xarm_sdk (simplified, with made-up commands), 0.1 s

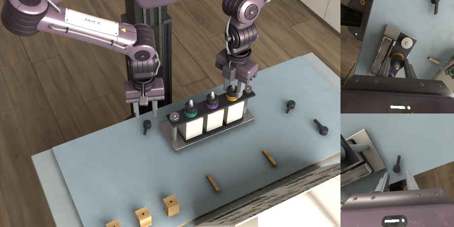R 334 -207 925, 0 0 -100, -33 -95 0, 41. L 429 33 999, 0 0 -100, 93 36 0, 34. Base. Camera 1178 -545 1933, -60 30 -74, 45 89 -1
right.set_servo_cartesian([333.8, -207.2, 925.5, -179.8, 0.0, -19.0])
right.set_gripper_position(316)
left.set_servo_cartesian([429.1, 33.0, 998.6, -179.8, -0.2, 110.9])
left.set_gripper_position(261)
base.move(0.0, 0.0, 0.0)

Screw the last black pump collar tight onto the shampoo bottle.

right.set_servo_cartesian([333.8, -207.4, 925.4, -179.8, 0.0, -19.0])
left.set_servo_cartesian([428.5, 33.0, 998.1, -179.8, -0.3, 83.8])
left.set_gripper_position(176)
